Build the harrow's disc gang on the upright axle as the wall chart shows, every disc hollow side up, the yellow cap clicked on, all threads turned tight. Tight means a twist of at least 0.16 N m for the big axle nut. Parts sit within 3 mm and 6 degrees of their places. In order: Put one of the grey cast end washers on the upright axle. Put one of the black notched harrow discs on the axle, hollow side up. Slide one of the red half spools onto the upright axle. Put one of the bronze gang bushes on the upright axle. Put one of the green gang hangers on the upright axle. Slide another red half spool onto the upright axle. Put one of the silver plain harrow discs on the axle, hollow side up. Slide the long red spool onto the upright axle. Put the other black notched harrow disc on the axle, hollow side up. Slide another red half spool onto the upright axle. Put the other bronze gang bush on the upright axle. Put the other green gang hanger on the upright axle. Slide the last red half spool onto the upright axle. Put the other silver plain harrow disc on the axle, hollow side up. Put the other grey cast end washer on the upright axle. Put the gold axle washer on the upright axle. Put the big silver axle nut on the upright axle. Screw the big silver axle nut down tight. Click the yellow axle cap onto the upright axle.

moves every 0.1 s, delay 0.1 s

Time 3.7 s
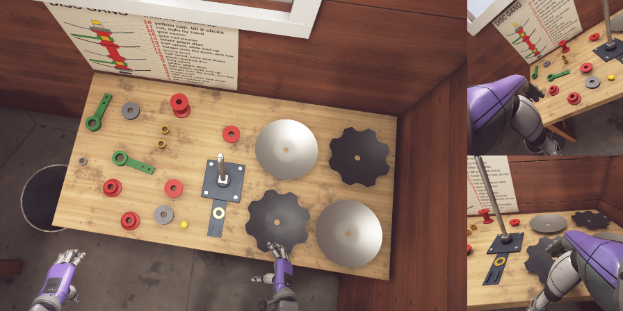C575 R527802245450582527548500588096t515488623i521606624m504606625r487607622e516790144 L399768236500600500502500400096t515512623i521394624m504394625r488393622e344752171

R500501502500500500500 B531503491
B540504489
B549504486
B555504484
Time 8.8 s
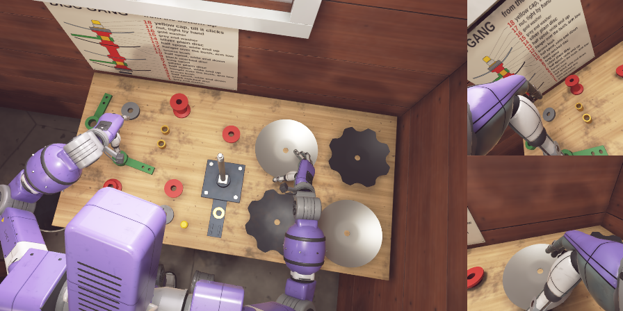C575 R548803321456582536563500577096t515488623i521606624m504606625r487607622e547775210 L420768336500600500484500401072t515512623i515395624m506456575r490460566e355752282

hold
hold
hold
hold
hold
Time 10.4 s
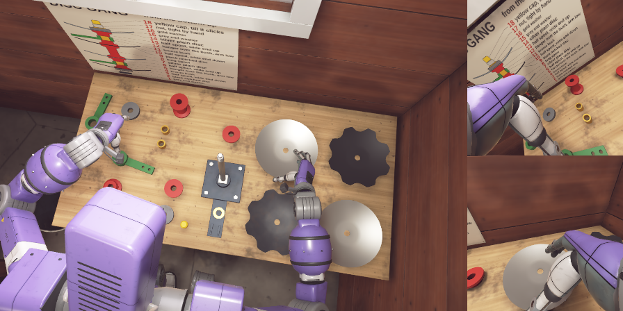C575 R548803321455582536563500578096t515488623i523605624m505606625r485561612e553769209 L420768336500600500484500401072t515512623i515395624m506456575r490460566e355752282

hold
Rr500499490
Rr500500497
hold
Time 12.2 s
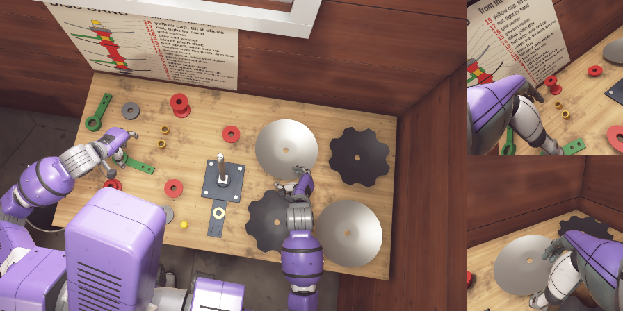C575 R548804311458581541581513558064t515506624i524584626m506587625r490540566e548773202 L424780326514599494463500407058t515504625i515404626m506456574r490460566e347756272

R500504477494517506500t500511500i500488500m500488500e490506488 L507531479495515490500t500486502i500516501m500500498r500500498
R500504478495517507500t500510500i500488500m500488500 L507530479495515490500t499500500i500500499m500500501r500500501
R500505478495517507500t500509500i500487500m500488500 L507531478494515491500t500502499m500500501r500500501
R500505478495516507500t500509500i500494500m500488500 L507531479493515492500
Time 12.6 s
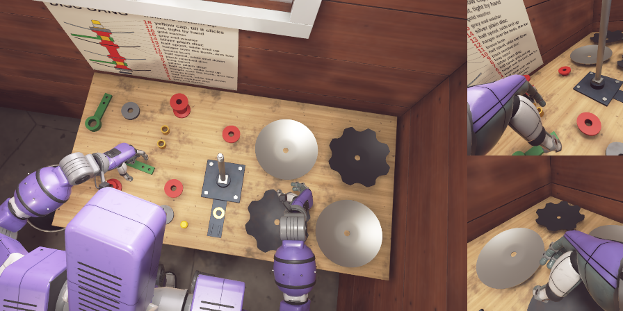C575 R548806301461580546591525533037t515520624i524570626m506573625r490540566e542777196 L427794316525595482442500418048t515497626i515411626m506456574r490460565e342758262

R500504478495516507500t500510500i500494500m500495500 L507532479493515492500t500503499i500496500
R500505478495516507500t500509500i500496500m500495500 L508531479493515492500
R500504478495516507500t500502499i500495499m500498499r500500499 L508531479492515492500
R500505477495517507500t501509497i499492498m500492498r500500497 L508529480492514493500
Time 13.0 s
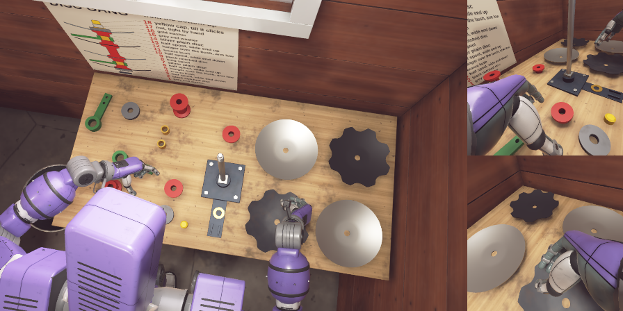C575 R549808290465579550592538505017t515531624i524561626m506563625r490540566e535780191 L431809305531588463423500436057t515502624i515404626m506456574r490460566e343763258

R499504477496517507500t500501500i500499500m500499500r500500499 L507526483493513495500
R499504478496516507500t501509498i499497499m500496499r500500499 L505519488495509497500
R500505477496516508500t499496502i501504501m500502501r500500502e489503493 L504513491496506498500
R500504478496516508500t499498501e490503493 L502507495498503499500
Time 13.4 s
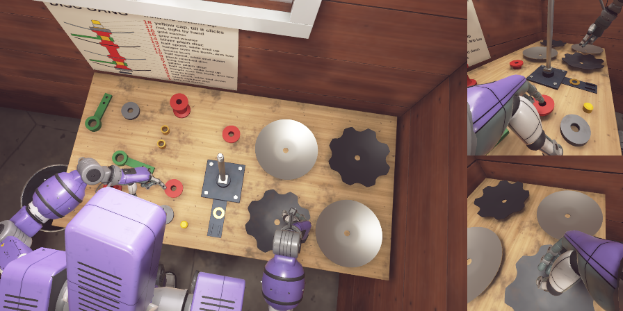C575 R549810281469579553587546483008t516536623i523558625m506560624r490540565e530782189 L434817299530583453415500447057t515502624i515404626m506456575r490460566e347767258

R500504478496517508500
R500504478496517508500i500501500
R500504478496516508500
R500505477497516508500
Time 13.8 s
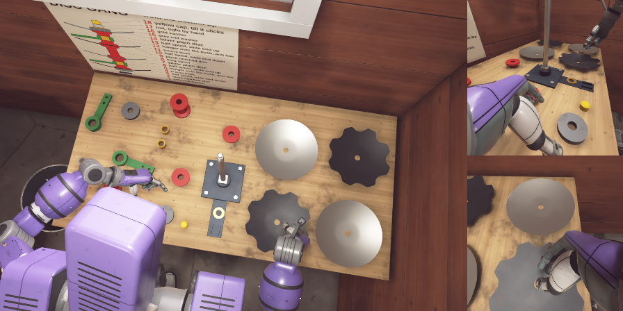C575 R549812270474578557571555457014t515532624i524561625m506561625r490540566e523785185 L434818299530582451415500448057t515502624i515404626m506456575r490460566e348768258

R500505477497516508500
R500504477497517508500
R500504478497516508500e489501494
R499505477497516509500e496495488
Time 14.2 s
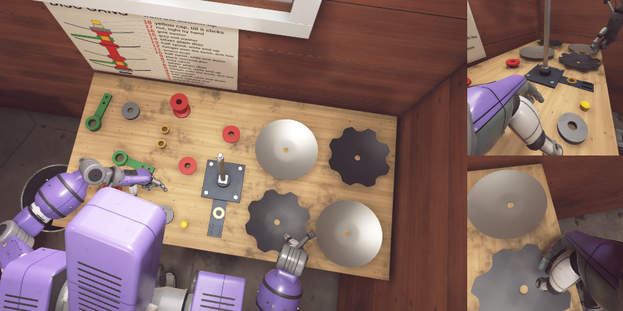C575 R549813260479577560551561439014t515532624i524561625m506561625r490540566e516786183 L434818299530582451415500448057t515502624i515404626m506456575r490460566e348768258

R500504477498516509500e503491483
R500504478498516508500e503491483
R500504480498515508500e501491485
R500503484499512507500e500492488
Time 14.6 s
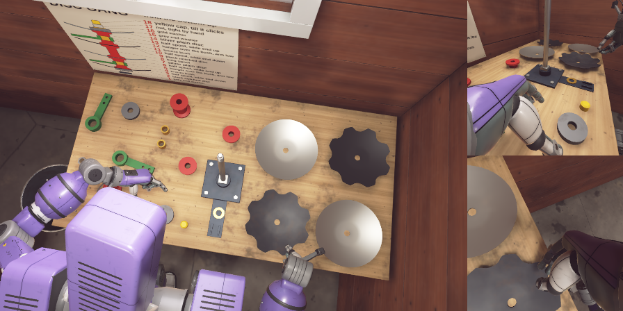C575 R549815251483577562529564429014t515532624i524561625m506561625r490540566e517783177 L434818299530582451415500448057t515502624i515404626m506456575r490460566e348768258

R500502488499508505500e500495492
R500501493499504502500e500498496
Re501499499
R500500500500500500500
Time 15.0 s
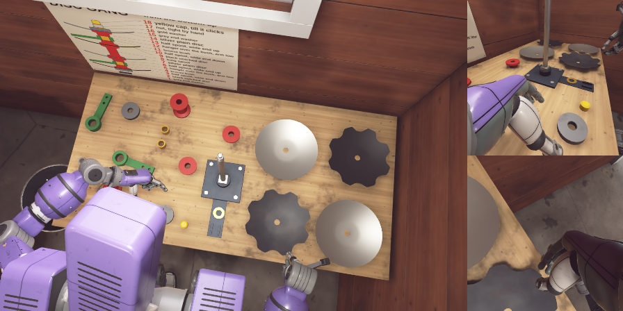C575 R549816247485577563518564426014t515532624i524561625m506561625r490540566e516781173 L434818299530582451415500448057t515502624i515404626m506456575r490460566e348768258

hold
L500500499
L504504493
L508509487t500496500i500502500
L512513480500501500500t500495500i500504500
L514516476
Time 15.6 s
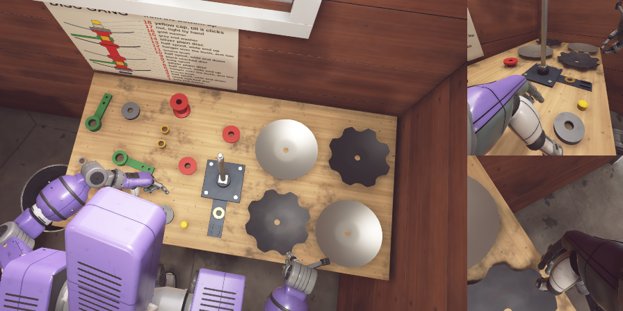C575 R549816247485577563518564426014t515532624i524561625m506561625r490540566e517780173 L436820296530582451415500448056t515501624i515405626m506456575r490460566e349769257

L514519478t500497500i500501500
L510520483t500489501i500508501m500500498r500500498
L506518489t500495500i500504500m500501500r499500500
L504515494t500495500i500502499m500501500r500500501
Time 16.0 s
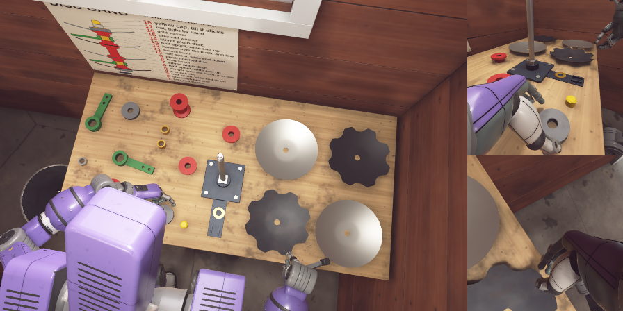C575 R549816247485577563518564426014t515532624i524561625m506561625r490540566e517780173 L442829286529582451414500449044t515492625i515411626m506456574r490460565e351774252

L502508498t500503500i500500499m500500501r500500501
L501503499i500503500
Li500506500
Lt499501500
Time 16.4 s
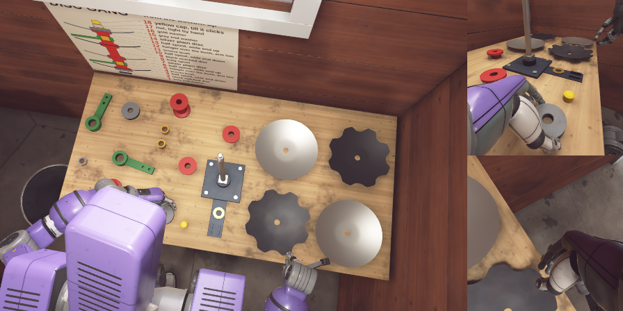C575 R549816247485577563518564426014t515532624i524561625m506561625r490540566e517780173 L442832285529582451414500449043t516494625i515414626m506457574r490460566e352775252

Lt499502500i500504500
Lt499497500i500505500
Lt500485499i501515499m500500497r500500498
Lt501475497i502525496r500500497
Lt500472496i502527495m500500497
Lt501471496i503529494m500500497r500500497
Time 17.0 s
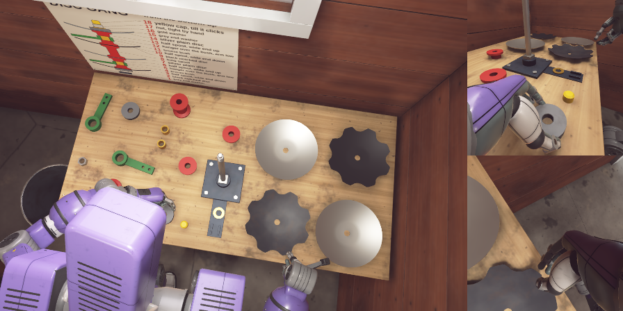C575 R549816247485577563518564426014t515532624i524561625m506561625r490540566e517780173 L442832285529582451414500449040t516492625i515418625m506456572r490460564e352775252

Lm500500497r500500497
Lm500500497
Li502529494m500500497r500500497
L500500499
L500493499m500500497r500499497
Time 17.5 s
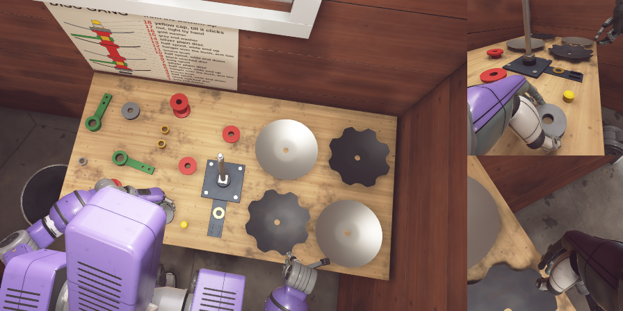C575 R549816247485577563518564426014t515532624i524561625m506561625r490540566e517780173 L442832285529582451414500449039t516492625i516418625m506456568r490460560e352775252

L499483500
L501468502m500500497r500499498
L503457504
L506450507
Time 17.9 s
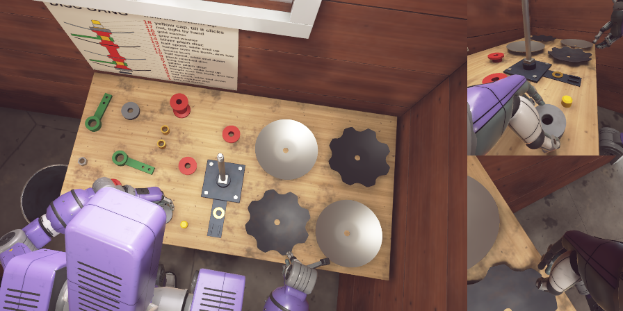C575 R549816247485577563518564426014t515532624i524561625m506561625r490540566e517780173 L442825285529582451414500449039t515492625i514418625m506456565r490459557e350772253

L508447508m500499499r500499499e496487518
L510447511499499500500e500488521
L512448513e505491523
L513448513500499499500e509492525
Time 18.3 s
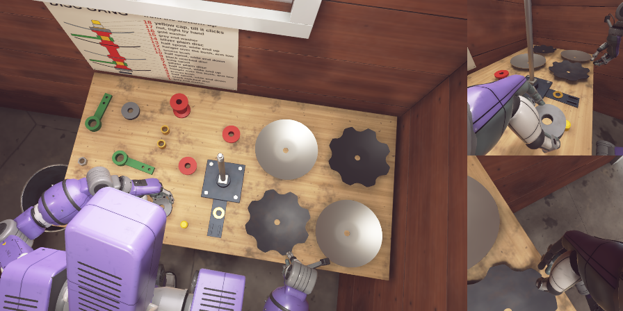C575 R549816247485576563518564426014t515532624i524561625m506561625r490540566e517780173 L446803289529582451415499448040t515492625i514418625m506455563r490458556e348767260

L513448512500499499500
L513448512
L514448512500499500500
L516449511499498500500
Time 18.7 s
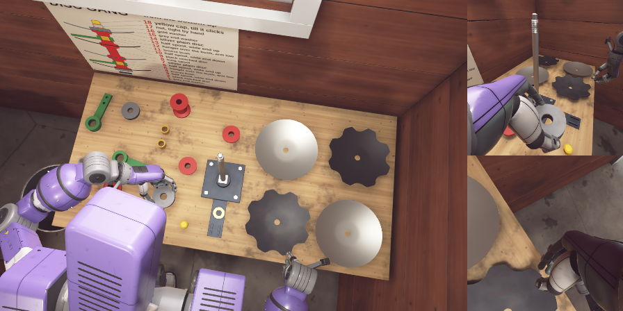C575 R549816247485577563518564426014t515532624i524561625m506561625r490540566e517781173 L452777295530582452415500447040t515492625i514418625m506455563r490458556e355762275

L517450510499497500500
L520449509500497500500
L522450507500497499500
L524452506500496499500
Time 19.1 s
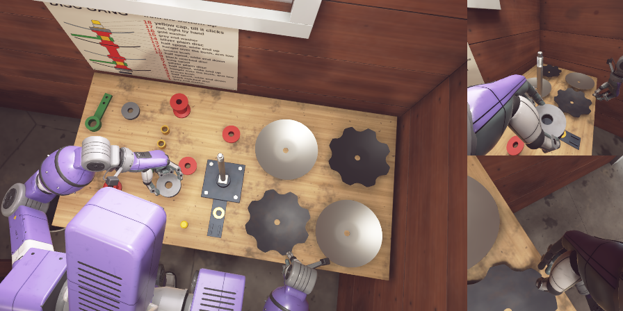C575 R549816247485577563518564426014t515532624i524561625m506561625r490540566e517781173 L459758299532582452417499444040t515492625i514418625m506455563r490458556e363757286

R500500500 L527454505500495500500
L530457506500495500500
L532463509500495499500
L533482517501496499500
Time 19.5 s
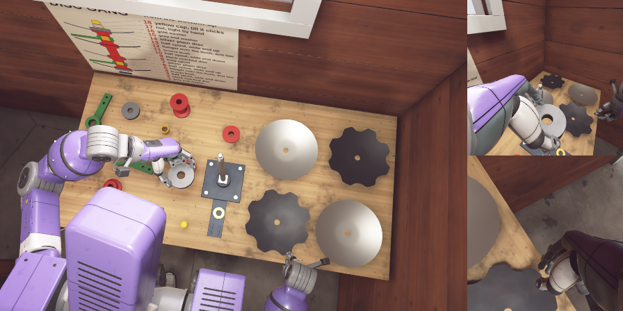C575 R549816247485577563518564426014t515532624i524561625m506561625r490540566e517781173 L471738301535582454421499438040t515492625i514418625m506455563r490458556e377746298

L533504524
L532512524500499500500
L531511521500498500500
L525507515
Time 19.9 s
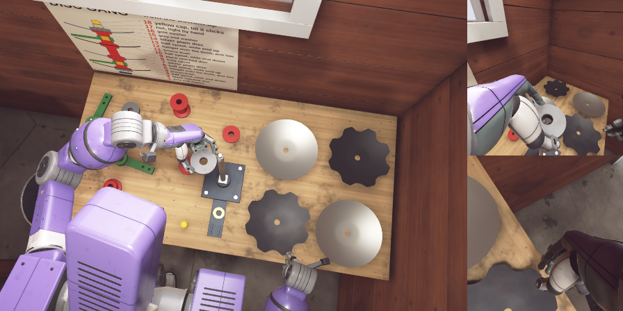C575 R549816247485577563518564426014t515532624i524561625m506561625r490540566e517781173 L487736311537582455424499436040t515492625i514418625m506455563r490458556e393742303

L518505511
L509502506
hold
hold
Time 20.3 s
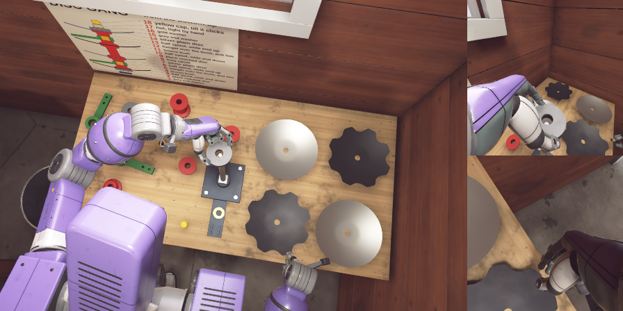C575 R549816247485577563518564426014t515532624i524561625m506561625r490540566e517781173 L494738315537582456424500435040t515492625i514418625m506455563r490458556e398742303

R500500500
R500501500 L500500500t503468495i504532493r500499500
R500507501501500500500 L500505500t504461492i505538490
R500515501502500501500 L501511500500500501500t504460491i505539489
